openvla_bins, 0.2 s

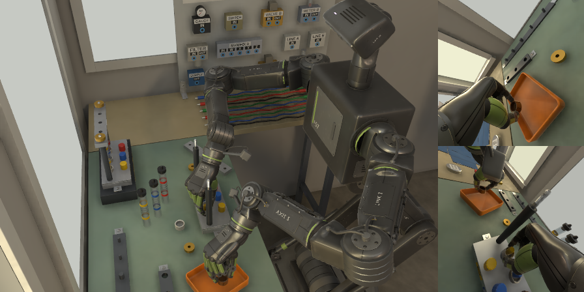R -37 180 1225, 5 83 55, -60 47 -65, 11, tips 15 28 124, 15 65 125, 7 45 63, -10 43 56, -22 42 51. L 8 323 1040, 10 94 33, 92 -21 33, 13, tips 14 -27 124, 15 -64 126, 7 -45 64, -10 -43 57, -22 -41 52. Base. Camera 959, 0 -78 -63

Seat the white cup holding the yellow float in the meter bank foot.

128 129 131 130 128 128 0 128 128 128 128 128 128 128 128 128 128 128 128 128 128 128 128 136 136 128 127 127 0 128 128 128 128 128 128 128 128 128 128 128 128 128 128 128 128 128 128
